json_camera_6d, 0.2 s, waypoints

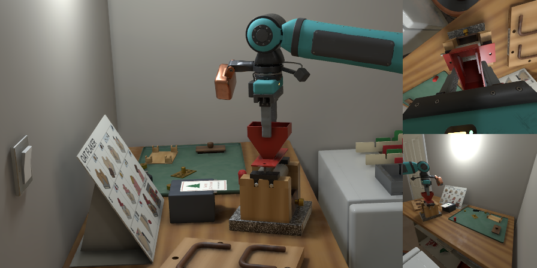R 160 -12 1572, 5 97 24, -31 25 -92, 51. Base. Camera 616, -5 -97 -25
{"arm": {"position": [0.160, -0.012, 1.572], "rotation": [0.951, 0.033, -0.307, -0.305, 0.246, -0.920], "gripper": 0.051}, "base": [0.000, 0.000, 0.000]}

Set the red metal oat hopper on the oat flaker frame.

{"arm": {"position": [0.160, -0.005, 1.573], "rotation": [0.951, 0.033, -0.307, -0.305, 0.246, -0.920], "gripper": 0.042}, "base": [0.000, 0.000, 0.000]}
